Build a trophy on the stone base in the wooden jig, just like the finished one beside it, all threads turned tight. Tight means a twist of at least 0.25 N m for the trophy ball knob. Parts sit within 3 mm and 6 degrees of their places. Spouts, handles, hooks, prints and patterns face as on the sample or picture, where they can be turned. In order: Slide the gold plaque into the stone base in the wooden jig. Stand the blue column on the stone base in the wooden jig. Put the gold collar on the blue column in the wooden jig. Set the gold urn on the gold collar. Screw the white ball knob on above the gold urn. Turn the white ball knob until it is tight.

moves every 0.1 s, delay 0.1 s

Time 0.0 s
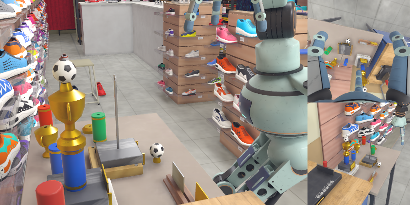C520 R531518424500600500498500400142t500418647i571541647m429541647e569445501

hold
B500501500
B500505500
B500510500
B500515500
B500520500
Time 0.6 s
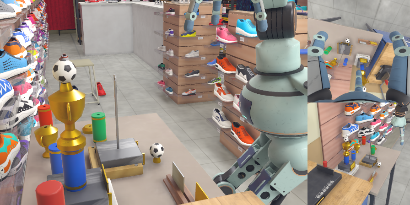C520 R531518421500600499498499400142t500418647i571541647m429541647e569445497

B500524500
B500527500
B500530500
B500533500
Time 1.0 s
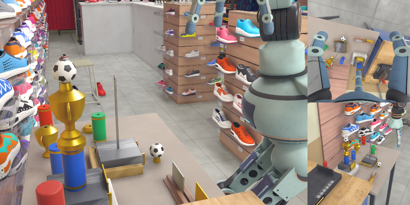C520 R531518410500600499498499400142t500418647i571541647m429541647e569445485

B500535500
B500537500
B500537500
B500537500
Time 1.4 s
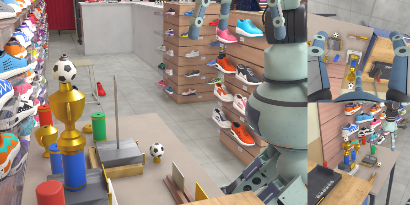C520 R531518395500600499498499400142t500418647i571541647m429541647e569445470

B500536499
B500535499
B500533500
B500531500
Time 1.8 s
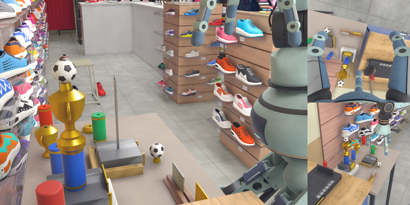C520 R530518379500600500498500400142t500418647i571541647m429541647e569445454

B501527500
B501523500
B500519500
B500515500
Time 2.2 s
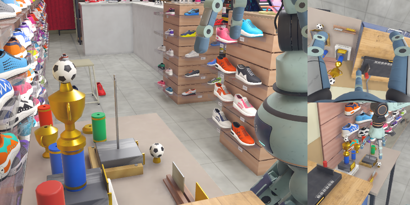C520 R530518368500600500498500400142t500418647i571541647m429541647e569445444

B500510500
B500505500
hold
hold
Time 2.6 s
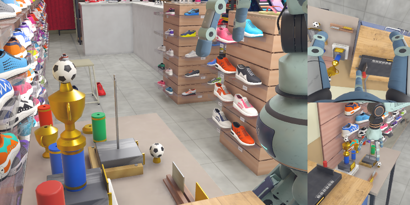C520 R530518364500600500498500400142t500418647i571541647m429541647e569445441

hold
hold
R500501500t500501500i499500500m501500500
R500506500499502500500t500512500i490494500m510494500
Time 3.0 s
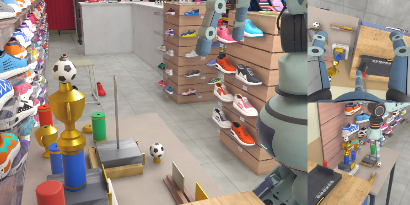C520 R530518364500600500498500400142t500418647i571541647m429541647e569445441

R500512500499505500500
R499521501498510499500t500511499i491495499m509495499
R498529502497513498500t500507499i491495499m509495499
R498533504496516498500t500506500i490495500m510495500
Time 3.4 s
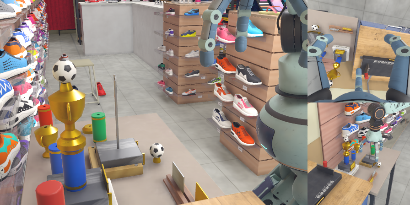C520 R530525364501600497488497401122t500431647i560534647m440534647e568445441

R498534505496518498500t500505500i490494500m510494500
R497533506495518497500t500506500i489494500m511494500
R496530506495518497500t500507500i490494500m510494500
R495529507496518497500t500508500i490494500m510494500
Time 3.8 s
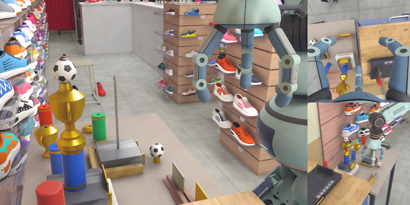C520 R529539366503599490462492408098t500439646i547528647m453528647e566445442

R496529507496518497500t500508500i490494500m510494500
R495529507496517496500t500508500i490494500m510494500
R495529508497518496500t500509500i490494500m510494500
R494528508497518495500t500510500i490494500m510494500
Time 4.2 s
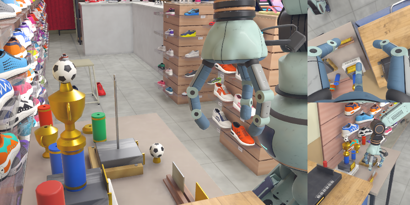C520 R527552369505599484438490422074t500448647i536521647m464521647e563447442

R494527509496518495500t500512500i490494500m510494500
R493528510496517495500t500512500i489494500m511494500
R493529511497517495500t500512500i489494500m511494500
R492530511497518495500t500512500i495497500m505497500
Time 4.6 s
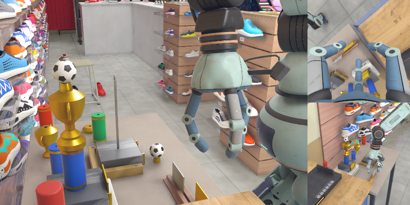C520 R524564373507597477419492441047t500462647i524514647m476514647e558449441

R492531512497517494500t500512500i496497500m504497500
R491530513497516494500t500509500i499499500m501499500
R491528513498514495500t500507497i488493495m512493495
R493522510499510497500t500504500i499499500m501499500
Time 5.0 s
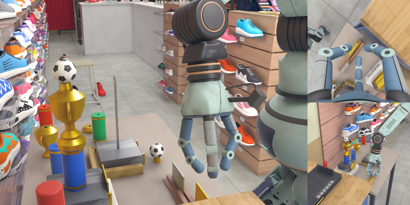C520 R520577378509595471407498464030t500476647i519511647m481511647e551454440

R496514506499507498500t500509497i488493495m512493495
R498507503t500501502i504503502m496503502
hold
R500500500500500500500t500497502
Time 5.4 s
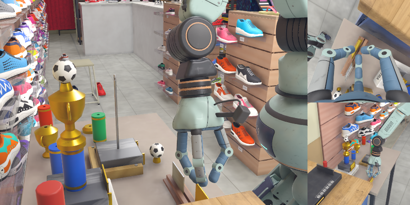C520 R518583380509595469404500472016t500481646i513507645m487507645e548456440

hold
R500500500
R499503500
R499506500
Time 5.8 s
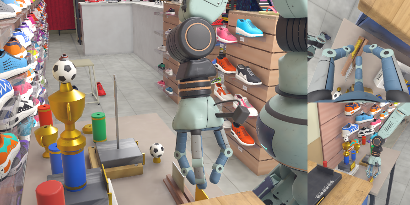C520 R518583380509595469404500472025t500479647i518511646m482511646e548456439

R499512499
R499516499
R500514500
R500508500
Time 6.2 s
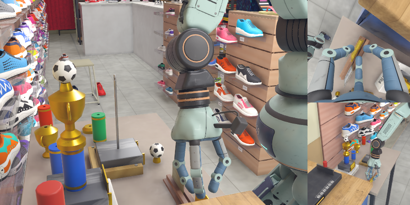C520 R518589380509595469404500472025t500479647i518511646m482511646e545459437

R500504500
hold
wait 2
Rt500506500i496497500m504497500
hold
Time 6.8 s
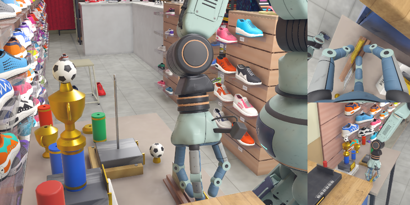C520 R518590380509595469404500472025t500479647i518511646m482511646e545460437

Ri496497500m504497500
Rt500506500i496497500m504497500
Rt500505500i496498500m504498500
Rt500505500i495498500m505498500
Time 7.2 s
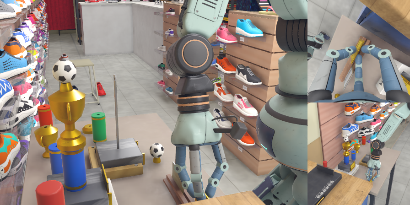C520 R518590380509595469404500472012t500487647i513507647m487507647e545460437

Rt500506500i495498500m505498500
Rt500501500i495497500m505497500
Rt500500499i495496499m501499499
Ri494496499
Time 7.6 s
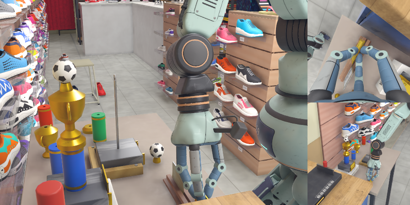C520 R518590380509595469404500472006t500490648i510506648m490506648e545460437

Rt500508497i494496497m506496497
Rt500515494i488493492m514491492
Rt500520490i482489486m520488487
Rt500519489i481487485m520487486
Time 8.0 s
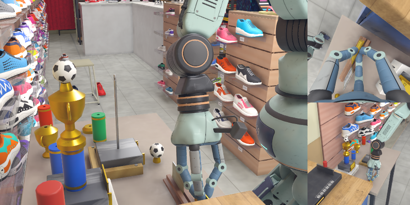C520 R518590380509595469404500472001t500491647i507505647m493505646e545460437

R500497500i482487486m518487486
R500491500t500517490i483487486m518486486
R500481501
R501470504499501500500
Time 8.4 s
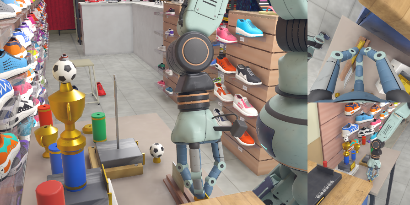C520 R518587380509595469404500472000t500492647i506505646m494505646e547457438

R501464512498500499500
R500465525498500499500
R496472536498500499500
R491482545497500499500i484486487m517485486
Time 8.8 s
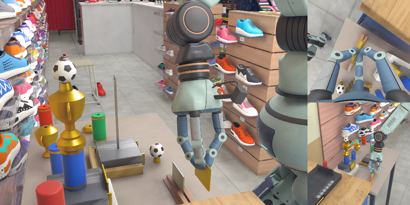C520 R518573387509594466404500472000t500492647i506505646m494505646e554448450

R485491548497500498500
R479497547497500498500
R473502543497500499500
R468506541497499499500
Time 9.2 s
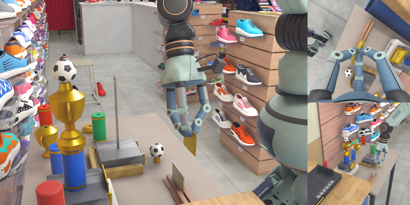C520 R511569407511591461404500472000t500492647i506505646m494505646e553447460

R465508538497499499500
R463510535498500499500
R464512532498500499500
R467513529498500500500i485485487m516484486
